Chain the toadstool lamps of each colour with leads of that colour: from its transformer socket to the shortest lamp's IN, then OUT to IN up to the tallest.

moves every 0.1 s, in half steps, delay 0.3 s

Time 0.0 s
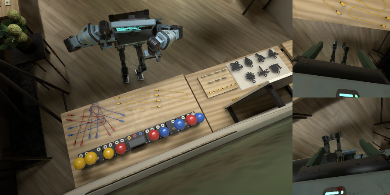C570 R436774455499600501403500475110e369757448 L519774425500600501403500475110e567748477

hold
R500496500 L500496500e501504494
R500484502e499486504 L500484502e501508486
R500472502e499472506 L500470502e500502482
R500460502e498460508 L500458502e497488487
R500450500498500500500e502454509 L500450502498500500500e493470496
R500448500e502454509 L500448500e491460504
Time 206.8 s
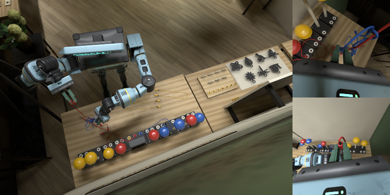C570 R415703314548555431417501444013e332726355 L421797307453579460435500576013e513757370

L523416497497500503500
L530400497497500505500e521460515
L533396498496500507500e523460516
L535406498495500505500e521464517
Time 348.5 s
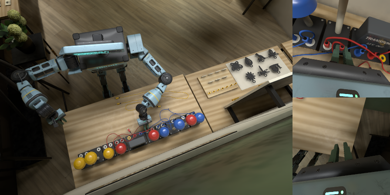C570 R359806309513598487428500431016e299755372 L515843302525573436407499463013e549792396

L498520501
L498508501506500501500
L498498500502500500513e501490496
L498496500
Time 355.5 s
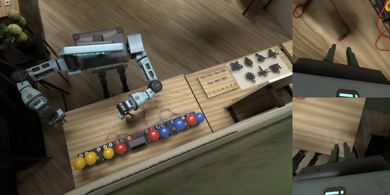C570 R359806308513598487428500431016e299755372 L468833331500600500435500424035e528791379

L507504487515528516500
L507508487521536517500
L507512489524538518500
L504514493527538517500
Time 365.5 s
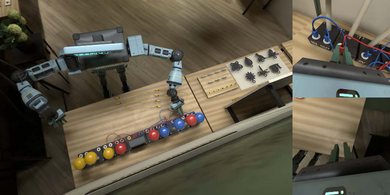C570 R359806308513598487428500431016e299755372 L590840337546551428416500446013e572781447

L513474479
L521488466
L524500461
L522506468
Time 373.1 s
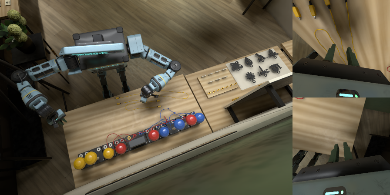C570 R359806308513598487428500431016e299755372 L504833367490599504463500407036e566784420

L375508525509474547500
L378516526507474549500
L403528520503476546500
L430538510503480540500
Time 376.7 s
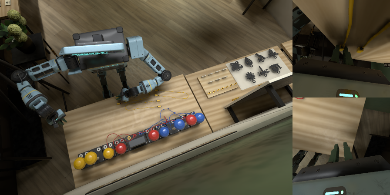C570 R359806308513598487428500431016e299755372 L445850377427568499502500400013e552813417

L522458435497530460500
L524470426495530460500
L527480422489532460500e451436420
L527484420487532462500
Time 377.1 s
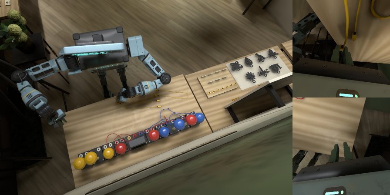C570 R359806308513598487428500431016e299755372 L447839371442581506488499401013e548805403

L528486418485530461500
L528488418482530463500
L528488418480530464500
L528490418477532466500
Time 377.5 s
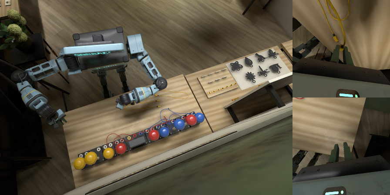C570 R359806308512598487428500431016e299755372 L453834354471595511464500407013e537791385

L528494418477532466500
L528494418473530467500e468462480
L528494416470530470500e477466486
L528498418470532472500e485476492
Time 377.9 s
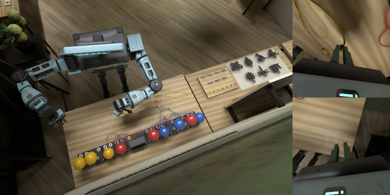C570 R359806308513598487428500431016e299755372 L460832336499600501443500418013e526782375

L528500416469532474500e487482493
L528502416467532476500e497490497
L528506418466532477500e502498500
L527512420465530481500e507506504
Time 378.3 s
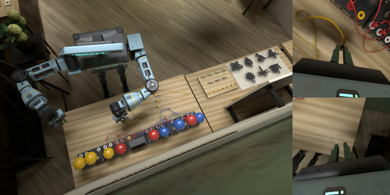C570 R359806308513598487428500431016e299755372 L466831317520595478425500434013e520775372

L527518422466528486500e509512504
L524522436476520490500e505516503
L520520451485512494500e500516502
L512518468492506498500
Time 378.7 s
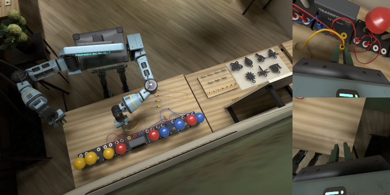C570 R359806308513598487428500431016e299755372 L472832299527582450411501454013e519774371

L507512481
L503506488
hold
L500502500
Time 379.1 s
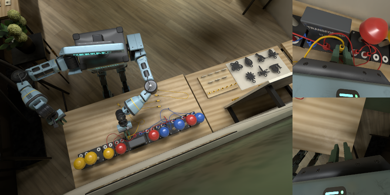C570 R359806308513598487428500431016e299755372 L477836287525573437407501463013e519777372

hold
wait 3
L501506506498500500500
L503510511
L502512507
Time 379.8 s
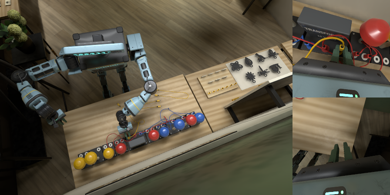C570 R359806308513598487428500431016e299755372 L477837286525573437407500463013e519777372

L502510500
L500510500
L500510500
L500516502
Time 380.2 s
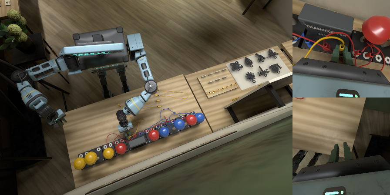C570 R359806308513598487428500431016e299755372 L478839287525573436407500463013e520778372

L501522502502500500500
hold
hold
hold
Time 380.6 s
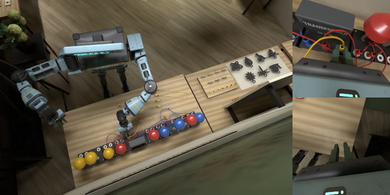C570 R359806309513598487428500431016e299755372 L477841287525572436407500463013e519780372

L501512502
L501514502
L500524502
L499532504
L499536504506500501500e492510498
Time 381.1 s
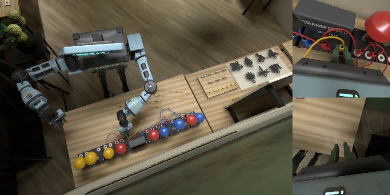C570 R359806309513598487428500431016e299755372 L477842287525572436407499463013e519780372

L499544504
hold
L499544506
hold
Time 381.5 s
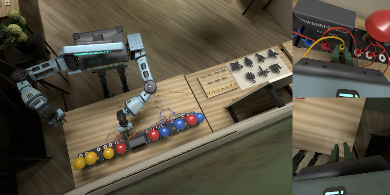C570 R359805309513598487428500431016e299755372 L477842287526572435407500463013e519781372

hold
hold
L499530504
L499520504508502502500
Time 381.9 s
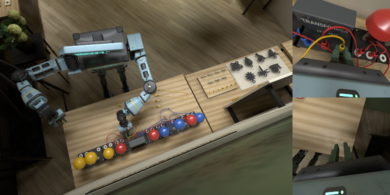C570 R359806309513598487428500431016e299755372 L477843287526571435407500463013e518781372

L500508502506502501500
L500500500504500501513
L500498500
hold
hold
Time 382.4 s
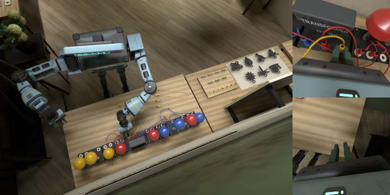C570 R359806308513598487428500431016e299755372 L477843287525572435407500464013e519781372

L498498501
L495488511
L490474524500502502490
L489450547501504502500e529466507
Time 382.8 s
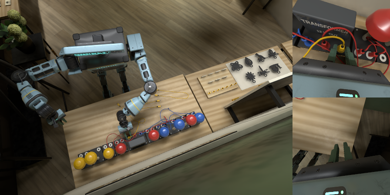C570 R359805308513598487428500431016e299755372 L477843287526572436407500463026e519781372

L488430565506506501500e540450512
L500420578510512502500e558444524
L514420586516516504500e570446535
L537424587517518504500e580446550
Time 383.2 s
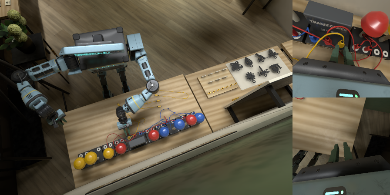C570 R359806308513598487428500431016e299755372 L475834295523573436406500466016e523777373

L555434587519520505500
L573442583519522505500
L584458580520522503500
L596470572518520500500e583478600
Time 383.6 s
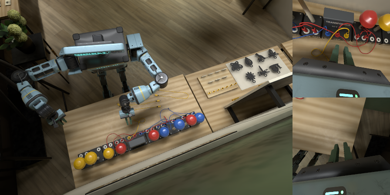C570 R359806308513598487428500431016e299755372 L480817313514580442403500477016e537765381

L601478568518520500500
L606484565520520501500
L609490561520520501500
L611494562519520498500
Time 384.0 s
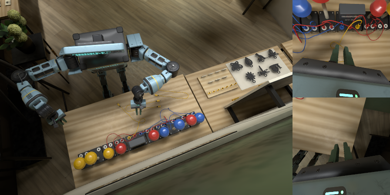C570 R359806308513598487428500431016e299755372 L499808330504588452400500493016e557759401

L611496562519520496500
L608498563519520496500e523502584
L602498562519520496500
L587498556517520496500
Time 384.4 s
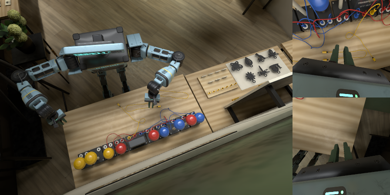C570 R359806308513598487428500431016e299755372 L523806344497594465400500509016e569760424

L567500545515516496500
L548502532511510497500
L528502521505506497500
L514500512
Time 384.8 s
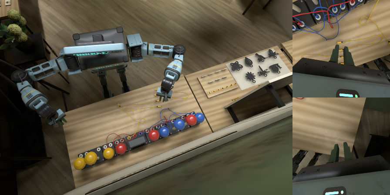C570 R359806309513598487428500431016e299755372 L544805357494598479403500524016e572761440

L505500503
hold
hold
L500500500
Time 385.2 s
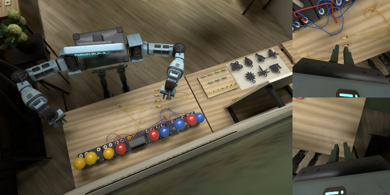C570 R359806308513598487428500431016e299755372 L549805361495598482404500528016e573762445

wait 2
B500502500
B500504500
B500507500
L502502500 B500511500
B501514500
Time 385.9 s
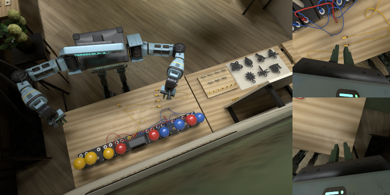C570 R360806309513598487428500431016e299755372 L550805361495598482404500528016e573762445

B501517501
B501519501
B501522500
B501524500
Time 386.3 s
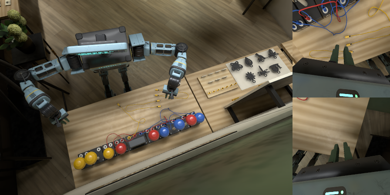C570 R365806310513598487428500431016e303755373 L555806363495598482404500528016e578762446

B500527500
B500529501
B501531501
B502533501
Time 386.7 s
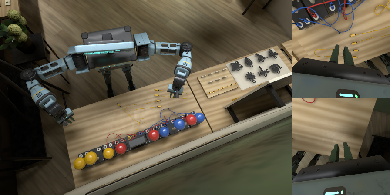C570 R375806312513598487428500431016e313755375 L565806365495598482404500528016e587762448

B501534500
B501536500
B501537501
B501537501
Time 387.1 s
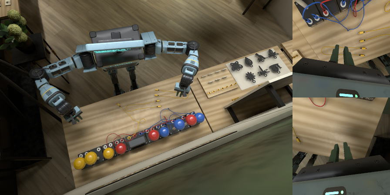C570 R389806315513598487428500430016e326755378 L579806368495598482404500527016e600762451

B501538501
B502539500
B502539501
B501538501
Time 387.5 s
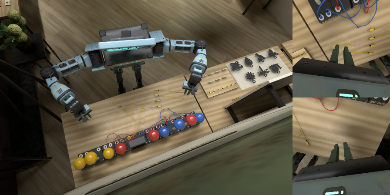C570 R405806318513598487428500430016e342755381 L595806372495598482404500527016e616762455

B501538501
B501538500
B501537500
B501535501
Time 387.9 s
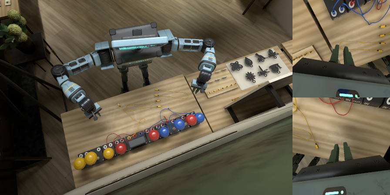C570 R423806322513598487428500430016e359755385 L612806376495598482404500527016e633762459

B501534501
B501532501
B501530500
B501529500
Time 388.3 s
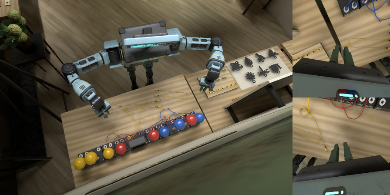C570 R439806325513598487429500430016e375755388 L628806380495598482404500527016e649762463

B501527500
B501524501
B501522501
B501519500
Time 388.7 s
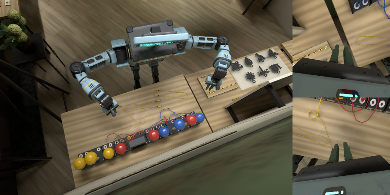C570 R452806328513598487429500430016e389755391 L641806383495598482404500527016e662762467

B500516500
B500513500
B500510500
B500507500
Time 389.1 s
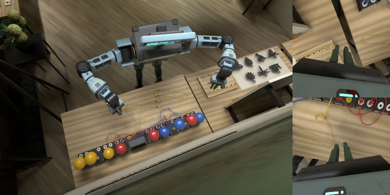C570 R461806330513598487429500430016e399755393 L650806385495598482404500527016e672762469

B500505501
hold
hold
hold
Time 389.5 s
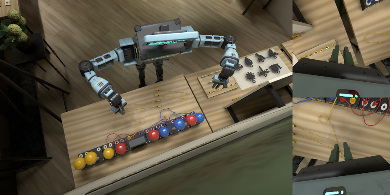C570 R465806331513598487429500430016e403755394 L654806387495598482404500526016e677762470

R499510504503500503520 L466500506500494500500
R500520510510502509500 L431500514500486500500
R497538520520504519500 L403500520500478500500
R495556528528504527500 L390500523500472502500
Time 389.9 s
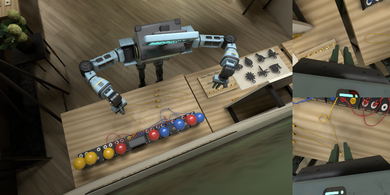C570 R465806332513598487429500430016e404755394 L654806387496598482403500526016e677762471

R496564532532504530500 L411502518500476502500
R495566536534504531500 L446502512501484502500
R495568536536506531500e554498447 L476500507501492502500
R494566535536506531500
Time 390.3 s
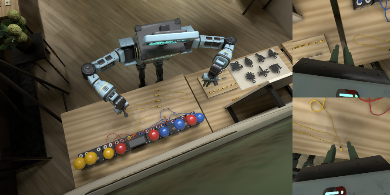C570 R465816336496600504427500432036e409754388 L633806392499598481400500509016e677761466

R492566535536504531500 L500500500500500500500
R490564533534504529500
R487554528529504524500
R487542521522504518500
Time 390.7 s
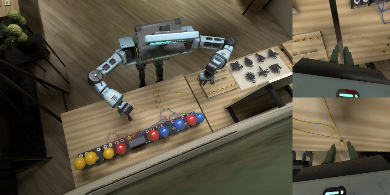C570 R463830344474592530424500435036e420754377 L628806393499598482400500503016e676761463

R488530516514502512500
R493518511505500505500
R497508505
R500504502500500500500
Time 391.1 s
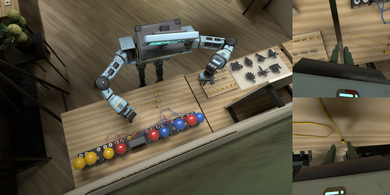C570 R461842350460578549422500437036e431761369 L628806393499598482400500503016e676761463

hold
hold
hold
hold
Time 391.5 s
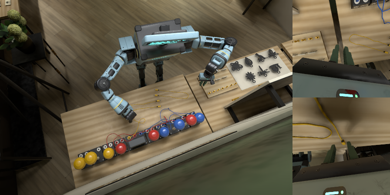C570 R460843351459576550422500437036e431762368 L628806393499598482400500503016e676761463

hold
R482504516500492500492e486492509
R465510533500484500500 Le500494498
R465516535500482500500e464508522
R471518528500486500500e469520519
R476524521500492500500e473520518
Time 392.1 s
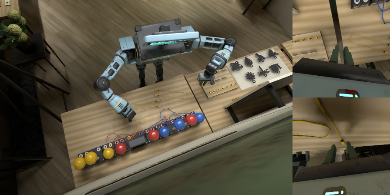C570 R457844354457576548425500434028e430762369 L628806393499598482400500503016e676761463

R482526514e485516511
R489524512e495510503
R494520507
R498512501
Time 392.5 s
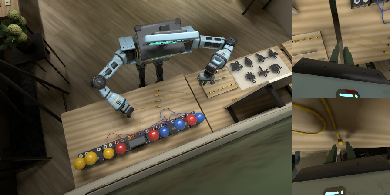C570 R451848359453577544431500427028e423765373 L628805393499598482400500503016e676760463

R498508500
hold
hold
hold
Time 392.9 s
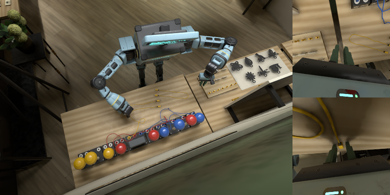C570 R450852361453577544431500427028e423766374 L628806393499598482400500503016e676760463

R498504500
R498500500500500498472
hold
R500500500
hold
R502498500 L500500500
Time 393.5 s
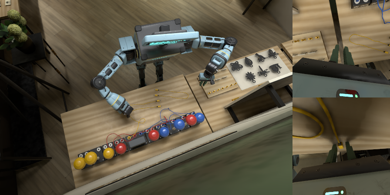C570 R450852361453577544431500427027e423766374 L628806393499598482400500503016e676760463

R500486500498502500500
R499470498493502494500
R498446489485506484500
R495428476475510475500
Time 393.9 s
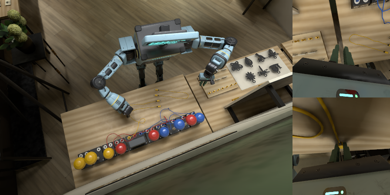C570 R450852361454577544431501427013e423766374 L628806393499598482400500503016e676760463

R487432450468512470500
R481448424464512469500e452486554
R479462409464514469500e467492543
R478472402462514470500
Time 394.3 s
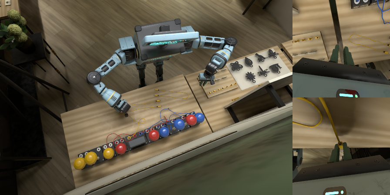C570 R450840358465586537428500431013e413762382 L628806393499598482400500503016e676760463

R476480402460514470500
R476484402459514472500
R475488399458514471500
R477492398457514473500
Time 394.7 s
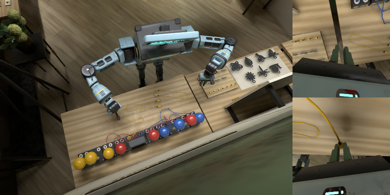C570 R445831339490599513421500438013e405761392 L628806393499598482400500503016e676760463

R479496398457514475500
R481500399457512475500
R486506398456514477500e504506493
R492510397456514477500e513508480
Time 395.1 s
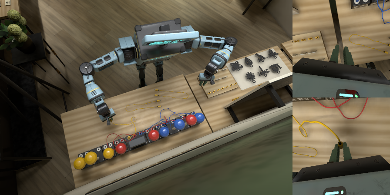C570 R440828317511598483415500447013e402763396 L628806393499598482400500503016e676760463

R504518398456514479500e519518472
R512528406459512482500e528520461
R519528420466510486500e530526462
R519526439478508490500e532524462
